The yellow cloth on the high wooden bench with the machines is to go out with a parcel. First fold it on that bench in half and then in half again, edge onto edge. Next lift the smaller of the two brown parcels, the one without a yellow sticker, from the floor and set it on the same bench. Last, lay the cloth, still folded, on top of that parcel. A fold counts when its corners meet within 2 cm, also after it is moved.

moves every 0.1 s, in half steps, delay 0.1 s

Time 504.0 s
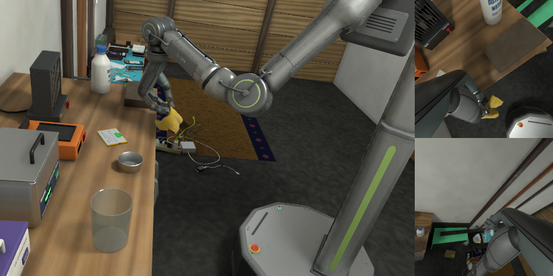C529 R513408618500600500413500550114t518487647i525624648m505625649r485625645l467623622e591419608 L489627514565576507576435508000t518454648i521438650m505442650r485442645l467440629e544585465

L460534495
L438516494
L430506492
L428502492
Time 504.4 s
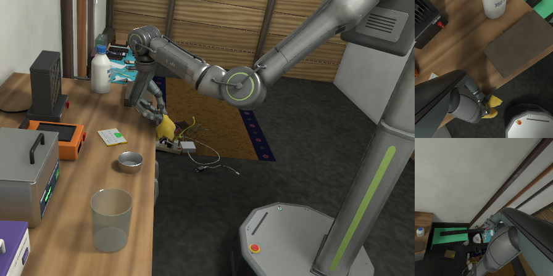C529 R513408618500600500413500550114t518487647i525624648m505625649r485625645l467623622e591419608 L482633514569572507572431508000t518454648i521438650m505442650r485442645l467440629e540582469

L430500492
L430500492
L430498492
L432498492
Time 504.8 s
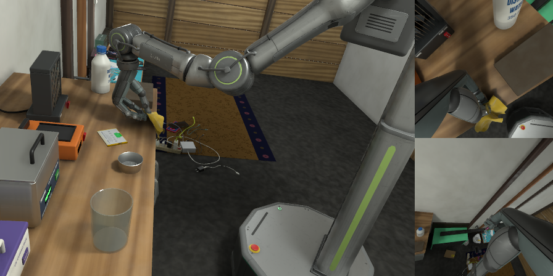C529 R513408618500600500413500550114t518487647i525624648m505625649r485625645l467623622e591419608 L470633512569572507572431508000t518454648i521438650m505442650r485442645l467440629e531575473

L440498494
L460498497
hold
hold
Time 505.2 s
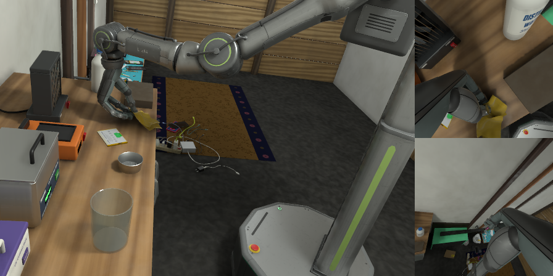C529 R513408618500600500413500550114t518487647i525624648m505625649r485625645l467623622e591419608 L460634511569572507572431508000t518454648i521438650m505442650r485442645l467440629e523566479

hold
L504496500
hold
Lt502475490i502517494m500507496r500499500l500499501
L504494502t501488495i503506497m500498498r500493500l499493501
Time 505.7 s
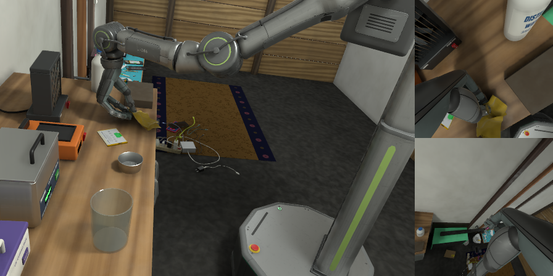C529 R513408618500600500413500550114t518487647i525624648m505625649r485625645l467623622e591419608 L460634511568573507573432508000t518454648i521438650m505442650r485442645l467440629e522566479

L504492500t500502499i503492501m500489500r500488500l500488501
L504490500t499507500i501490500m500487500r501491500l500489500
Lt498510501i501487500m500488500r500491500
L504492500t499507501i500494499m500494500l500495499
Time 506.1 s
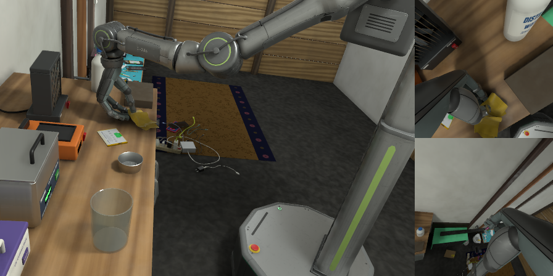C529 R513408618500600500413500550114t518487647i525624648m505625649r485625645l467623622e591419608 L460633511568573507573432508005t519455647i525432650m505432649r485432645l467429631e522566479

Lt500502500i500499499
hold
hold
Li500501500m500498501
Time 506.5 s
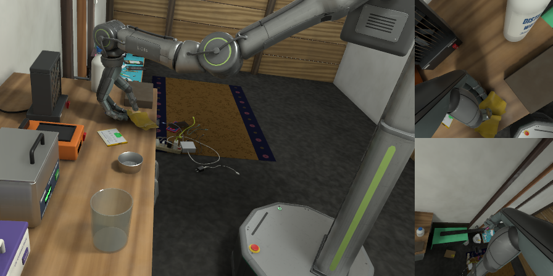C529 R513408618500600500413500550114t518487647i525624648m505625649r485625645l467623622e591419608 L460632511568573507573432508016t518461648i525427649m505428649r485427645l467424630e522566478

L500494500t500502500i500498500m500495501r500497500l500498500
L486480498t500506500i500495500m500491501r500494500l500494500
L470460497t500507500i500494500m500489500r500493500l500494500
L472434497502502502500
L482416497502506504500i500498500m500499500l500498500
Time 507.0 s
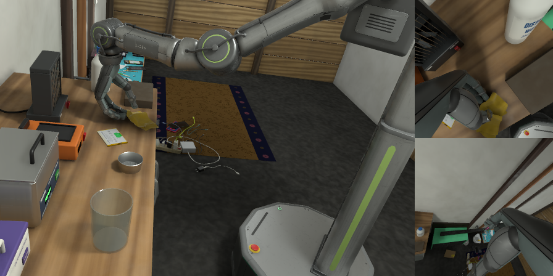C529 R513408618500600500413500550114t518487647i525624648m505625649r485625645l467623622e591419608 L457630511568573507572432508027t518466648i525423649m505420649r485422645l467419630e520564479

L498428496506514512500m500503500
L508452494507522518500
L512476492509528522500
L512488494509532524500
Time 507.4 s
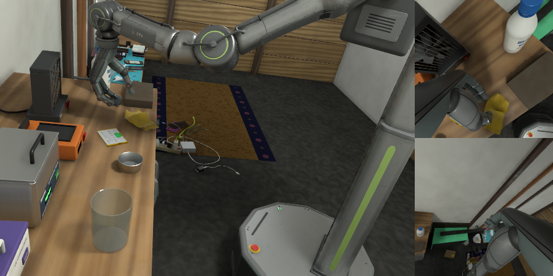C529 R513408618500600500413500550114t518487647i525624648m505625649r485625645l467623622e591419608 L455619510564577504577436501030t518468648i525421649m505420649r485420645l467417630e520563474

L512492494511532524500
L512492494511532524500
L512492492511532524500
L512492492511532524500
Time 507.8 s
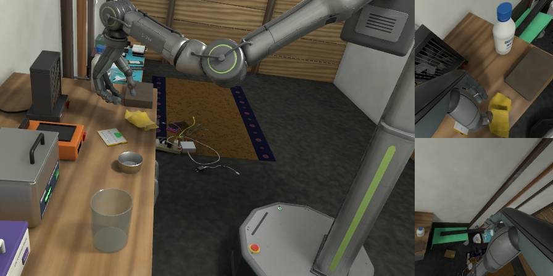C529 R513408618500600500413500550114t518487647i525624648m505625649r485625645l467623622e591419608 L456618509552585498584448483030t518468648i525421649m505420649r485420645l467417630e525568467

L512492492511532524500
L512492492511532524500
L512492490509530524500
L512492490509530524500
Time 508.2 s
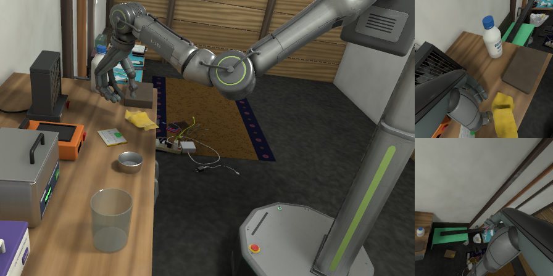C529 R513408618500600500413500550114t518487647i525624648m505625649r485625645l467623622e591419608 L457617507538592495585462463030t518468648i525421649m505420649r485420645l467417630e531572459

L512492492511530524500
L512494492511532524500
L512494490511532524500
L512494490511532524500
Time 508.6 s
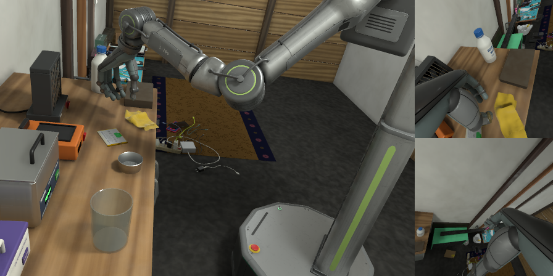C529 R513408618500600500413500550114t518487647i525624648m505625649r485625645l467623622e591419608 L457617505523597494581477446030t518468648i525421649m505420649r485420645l467417630e536574450

L512494490511530524500
L510494490509530524500
L510494490509526520500
L508494494508522516500
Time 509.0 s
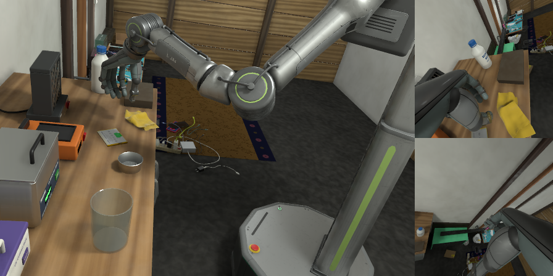C529 R513408618500600500413500550114t518487647i525624648m505625649r485625645l467623622e591419608 L458616504508600497572492431030t518468648i525421649m505420649r485420645l467417630e542575442

L506496494506514510500
L504496498
hold
hold
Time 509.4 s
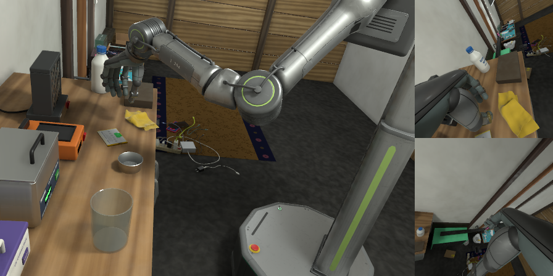C529 R513408618500600500413500550114t518487647i525624648m505625649r485625645l467623622e591419608 L459616503501600500565500424030t518468648i525421649m505420649r485420645l467417630e544574438

L508504504498500502500t500502500i500497500m500498500r500498500l500498500
L514512506496502504500t500506500i500494500m500494500r500494500l500494500
L518518509496502504500t500509500i500491500m500491500r500491500l500491500
L518518509494504506500t500511500i500490500m500490500r500490500l500490500
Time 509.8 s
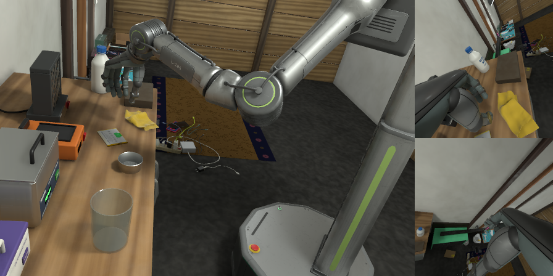C529 R513408618500600500413500550114t518487647i525624648m505625649r485625645l467623622e591419608 L459617503500600500564500423035t518471648i525418649m505418649r485417645l467415630e545575438

L518518511t500511500i500489500m500489500r500489500l501492500
L518520511494504506500t500511500i500489500m500489500r500489500l500489500
L516524508
L514528508496502504500
